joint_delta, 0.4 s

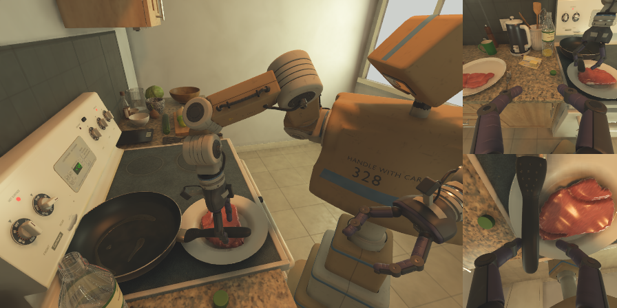R joints 133 -10 128 98 70 39 -11, 384 -339 87, -8 19 -98, -91 -42 -1, 55, tips 0 -36 146, 0 35 146. L joints 132 8 -101 135 -53 -40 -94, 374 -47 201, 65 -62 -43, -69 -72 0, 59, tips 0 38 146, 0 -38 146. Torso joints 472. Camera 723 -107 552, -72 -47 -51, -54 84 -1

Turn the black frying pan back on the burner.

R496501394607494520186499t500502499i500500500 L501501501499500502500501t500500500i500499500
